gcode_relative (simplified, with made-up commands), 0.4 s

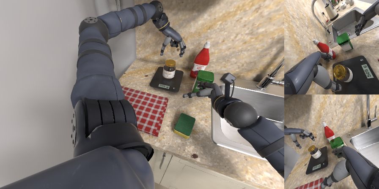R 451 356 119, -30 82 -50, 95 32 -3, 96, tips 15 -12 123, 21 106 124, 4 106 125, -13 107 122, -28 104 102. L 491 599 165, -1 0 -100, -88 47 1, 88, tips 15 5 124, 24 -98 125, 6 -98 125, -10 -40 66, -21 -39 60. Camera 84 75 491, 29 65 -70, 91 -41 0

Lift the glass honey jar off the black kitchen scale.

T1 G91 G1 X-20.0 Y46.3 Z-16.1 A9.2 B1.7 C2.9 S96.0
T2 G91 G1 X0.0 Y0.0 Z0.0 A0.0 B0.0 C0.0 S88.1
